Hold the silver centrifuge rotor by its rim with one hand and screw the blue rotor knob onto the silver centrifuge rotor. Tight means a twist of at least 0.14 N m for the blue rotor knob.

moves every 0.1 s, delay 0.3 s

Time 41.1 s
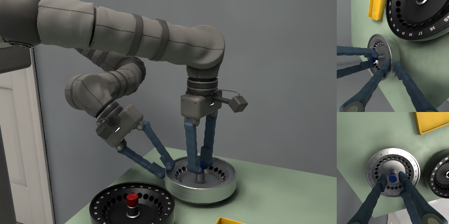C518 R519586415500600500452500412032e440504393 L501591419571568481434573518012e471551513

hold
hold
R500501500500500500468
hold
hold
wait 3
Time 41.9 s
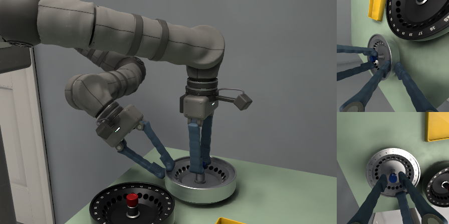C518 R519586415500600500458500409027e440504393 L501591419571568481434573518012e471551513

R500500500500512500500
R500500500500535500500
R500500500500555500500e500505499
R500500500500565500500
R500500500500568500500
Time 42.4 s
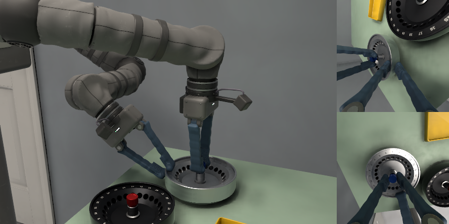C518 R519586415500600500451500413020e440504393 L501591419571568481434573518012e471551513

R500500500500569500500
R500500500500570500500
R500500500500570500500
R499500500500569500500
R499500500500569500500
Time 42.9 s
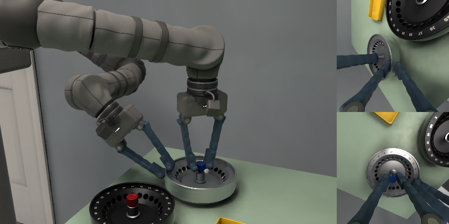C518 R519586415500600500400500491020e440505393 L501591419571568481434573518012e471551513

R499500500500569501500
R499500500500570501500
R499500500500570501500
R498500500500570500500
R498500501500569500500
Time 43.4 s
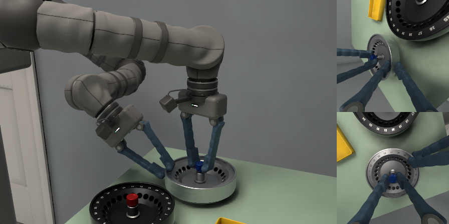C518 R519586415500600500442500581020e440506393 L501591419571568481434573518012e471551513

R498500501500569500500
R499500501500569501500
R499500501500570501500
R499500501500570501500
R499500502500570500500
